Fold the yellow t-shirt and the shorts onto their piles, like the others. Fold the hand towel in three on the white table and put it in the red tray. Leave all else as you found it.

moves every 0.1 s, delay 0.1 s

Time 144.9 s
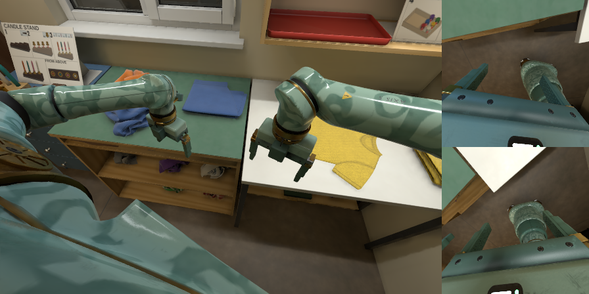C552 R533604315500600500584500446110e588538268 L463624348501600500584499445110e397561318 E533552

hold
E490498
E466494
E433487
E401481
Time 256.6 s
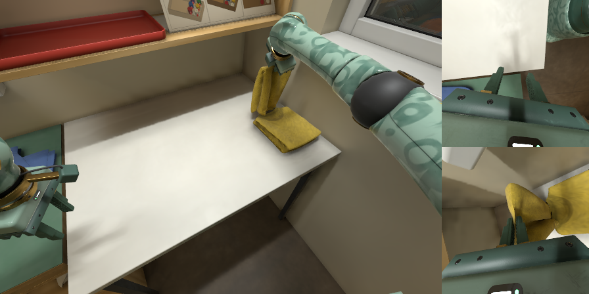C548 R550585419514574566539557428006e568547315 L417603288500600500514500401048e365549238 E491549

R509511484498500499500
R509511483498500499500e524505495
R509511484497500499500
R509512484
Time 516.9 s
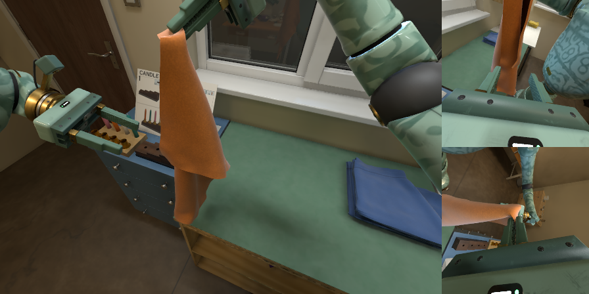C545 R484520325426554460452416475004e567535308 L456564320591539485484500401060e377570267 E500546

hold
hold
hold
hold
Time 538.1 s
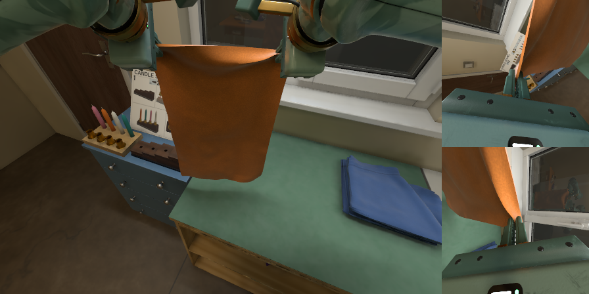C546 R529536347501558581501419558004e600520295 L471533347501558581500581442004e403528299 E500546

B485469481
B483465478
B481461475
B479458473
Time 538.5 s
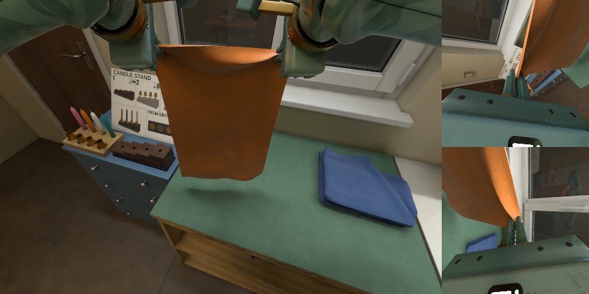C545 R529536347501558581501419558004e602521293 L471533347501558581500581442004e406528299 E500546

B478456472
B478455472
B477454471
B477453471
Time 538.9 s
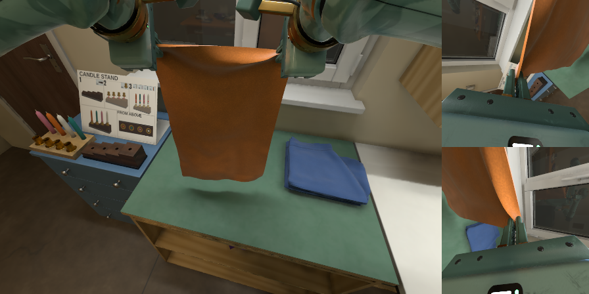C545 R529536347501558581501419558004e599521295 L471533347501558581500581442004e403528299 E500546

B477453470
B477455471
B479457473
B480460475
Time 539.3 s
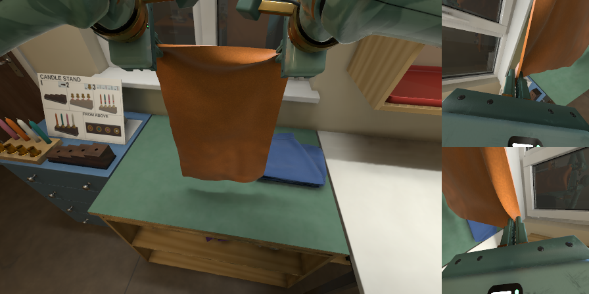C545 R529536347500558581501419558004e602521293 L471533347501558581500581442004e406528299 E500546

B482464477
B484467479
B486471482
B488476485
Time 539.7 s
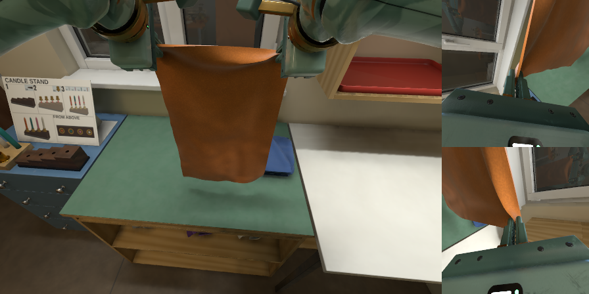C545 R529536347500558581501419558004e599521295 L471533347501558581500581442004e403528299 E500546

B491482488
B494487492
B497492496
B499496498
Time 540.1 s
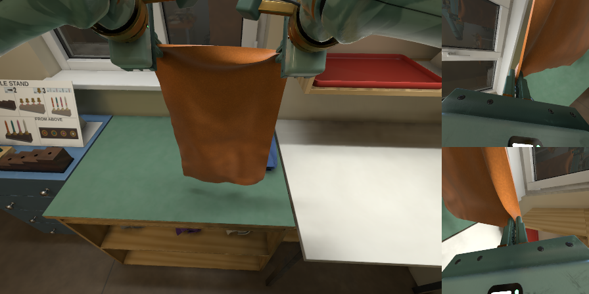C545 R529536347500558581501419558004e599521295 L471533347501558581500581442004e403528299 E500546

B500494499
B500487499
B499479499
B499472498
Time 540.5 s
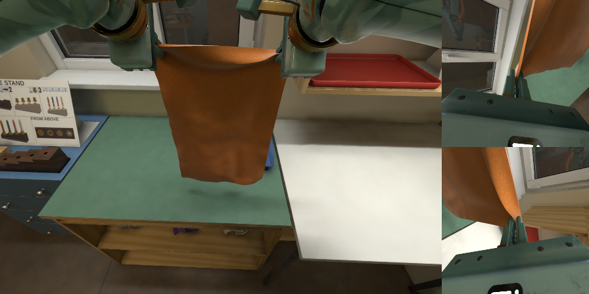C545 R529536347501558581500419558004e600521295 L471533347501558581501581442004e404528299 E500546

B499466497
B499460497
B499455497
B499450496
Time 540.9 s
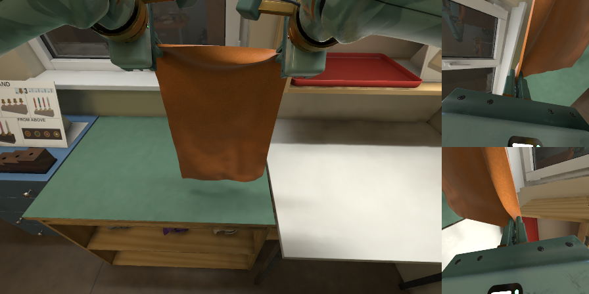C545 R529536347501558581501419558004e600521295 L471533347501558581500581442004e403528299 E500546

B499446496
B498444496
B498442495
B498442495
